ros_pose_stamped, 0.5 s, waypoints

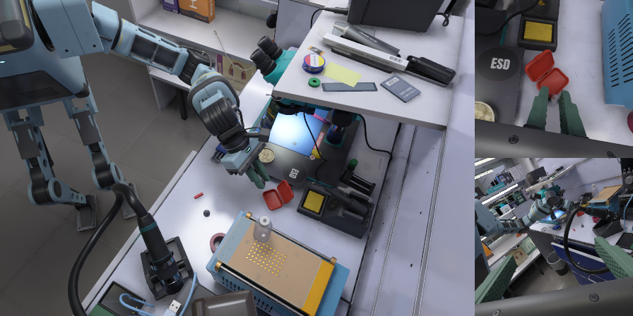R 489 -90 290, -13 97 -19, 97 9 -20, 110. L 522 596 68, 51 38 -77, 61 -79 1, 17. Camera 888 399 766, -54 19 -82, 31 95 1
right_pose: {position: {x: 0.4890, y: -0.0897, z: 0.2900}, orientation: {x: -0.566, y: -0.524, z: -0.367, w: 0.520}}
right_gripper: {position: 0.1100}
left_pose: {position: {x: 0.5223, y: 0.5962, z: 0.0677}, orientation: {x: -0.891, y: -0.304, z: -0.321, w: 0.104}}
left_gripper: {position: 0.0166}

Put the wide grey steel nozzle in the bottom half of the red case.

right_pose: {position: {x: 0.4892, y: -0.0895, z: 0.2898}, orientation: {x: -0.566, y: -0.524, z: -0.367, w: 0.520}}
left_pose: {position: {x: 0.5411, y: 0.6138, z: 0.0326}, orientation: {x: -0.891, y: -0.307, z: -0.317, w: 0.108}}
left_gripper: {position: 0.0121}
